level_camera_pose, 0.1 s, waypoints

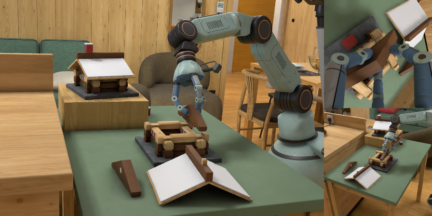R 109 295 1157, 16 81 -57, -70 -31 -64, 32, tips 0 -19 146, 28 16 147, -18 11 146. Base. Camera 426, 1 25 97, 100 -6 0
R527574539516581443430469436032t500500500i500500500m500500500 B500500500

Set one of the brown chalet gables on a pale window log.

R527579539515581443430469436018t500506498m506493496
